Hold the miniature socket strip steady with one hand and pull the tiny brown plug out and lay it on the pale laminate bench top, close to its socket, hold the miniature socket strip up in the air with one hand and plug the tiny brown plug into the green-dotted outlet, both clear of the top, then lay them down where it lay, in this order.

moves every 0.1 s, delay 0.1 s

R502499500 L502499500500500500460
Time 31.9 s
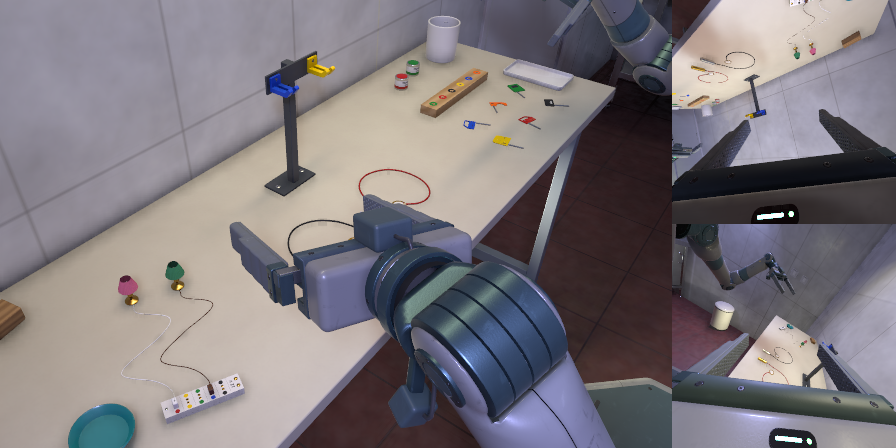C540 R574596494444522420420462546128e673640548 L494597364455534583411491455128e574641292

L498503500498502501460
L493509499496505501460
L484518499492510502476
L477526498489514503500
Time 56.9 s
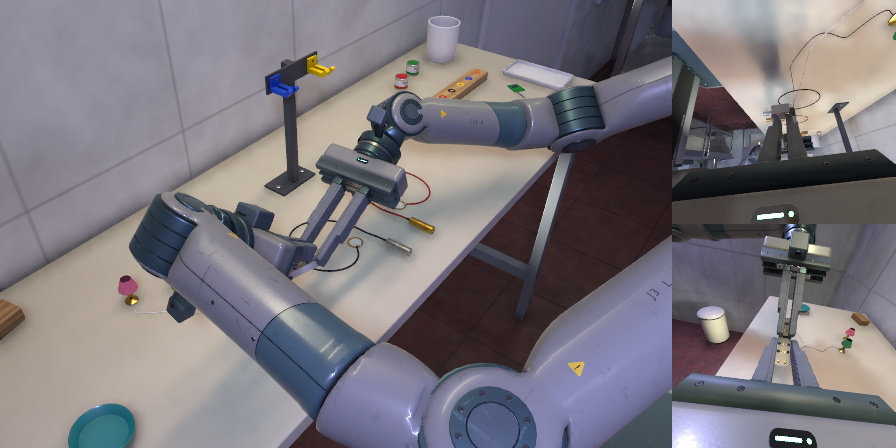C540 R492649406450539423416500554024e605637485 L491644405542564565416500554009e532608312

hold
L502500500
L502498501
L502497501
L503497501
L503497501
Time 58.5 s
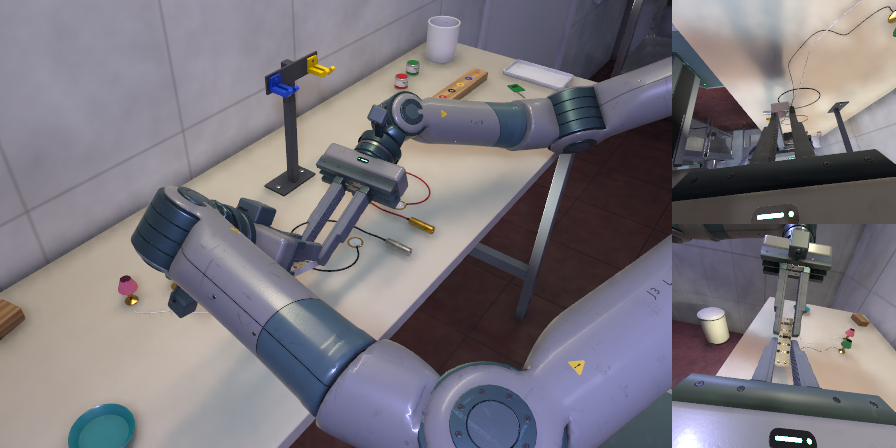C540 R492648406450538422416500554024e605637485 L491643406542564564416500554022e532608312

R501501500501501499500 L501488500499500501500
R501505499504503497500 L500488499496501503500
R500511498507505494500 L498494497493503506528
R500516497511508491500 L497502495490504509500
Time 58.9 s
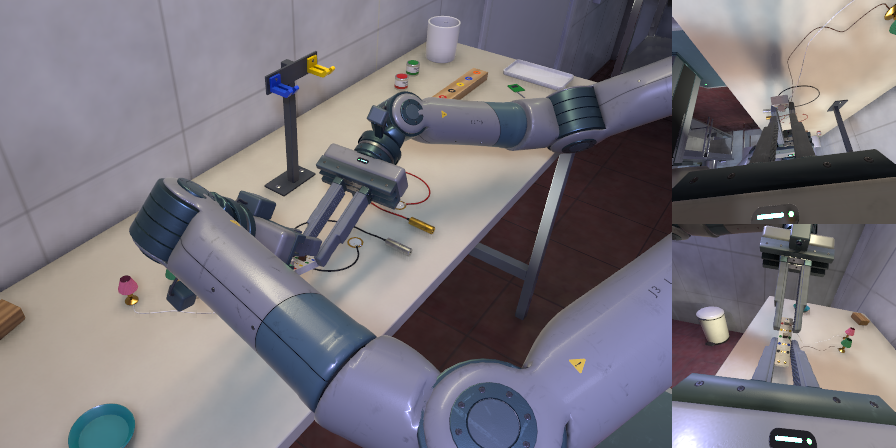C540 R492649406450540423416500555024e605637485 L491641406541566563416500555022e531607312

R499520498513509489500 L496509494488505511539
R499522498515510488500 L495513494487505511500
R500522498514510488500 L495515493486505511500
R500521499514510489500 L494516493486505512500
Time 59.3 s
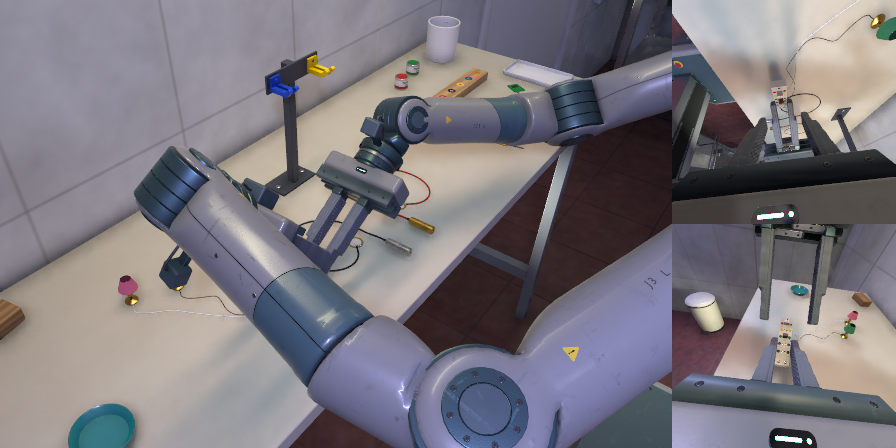C540 R491655405448554434422501562024e603633485 L490643404537576553419498559063e529605314

R500520499511508491500 L494516493486505512500
R501519500509506494500 L494515493486505512500
R501517499 L494515493486505512500
R502512500503502498500 L494514493486505512500
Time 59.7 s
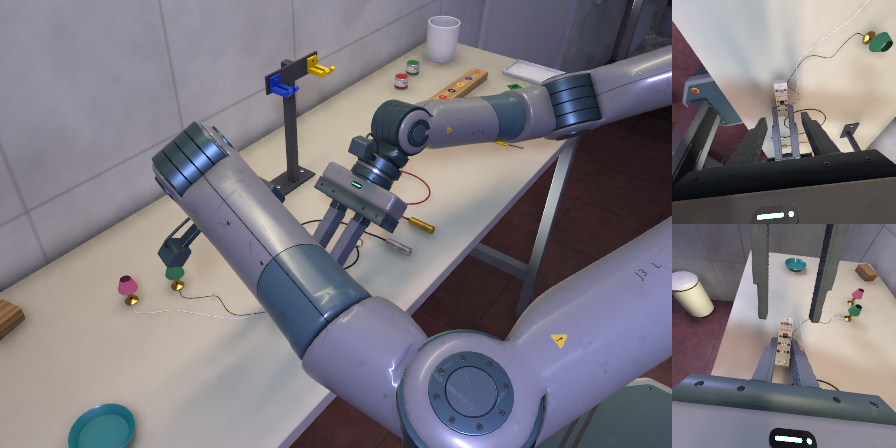C540 R490662405449568447428501569024e599628481 L487648402529588538423498564063e527604317

R501507500 L494515492486505512500
L493514493486505512500
L494513493488504510500
L495510494490504509500
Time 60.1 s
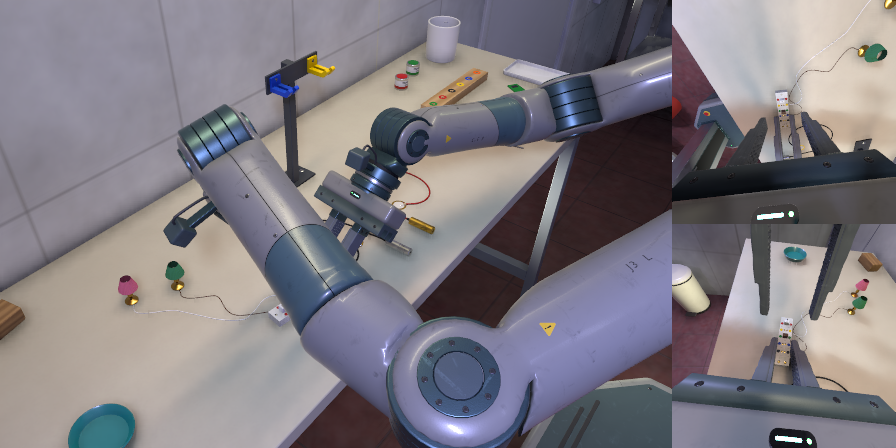C540 R490666405450570450429500571024e599628479 L485653399519595523427499568063e526604320

R502499500 L497506496493502506500
hold
hold
hold
